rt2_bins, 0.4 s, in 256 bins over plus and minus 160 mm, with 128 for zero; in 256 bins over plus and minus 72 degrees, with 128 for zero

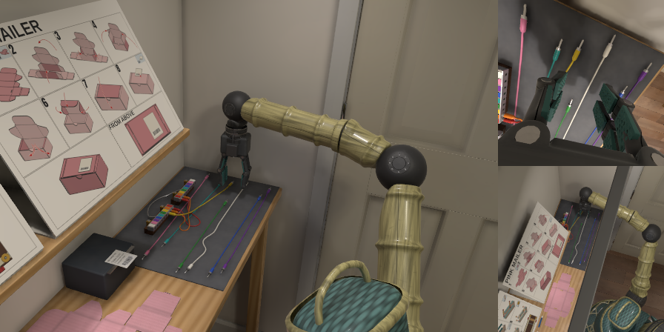R 742 -388 55, -5 5 -100, -85 -53 2, 54. Base. Camera -118 454 763, 60 -64 -48, -70 -71 6

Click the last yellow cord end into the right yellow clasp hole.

0 155 120 123 128 126 110 132 128 128 128
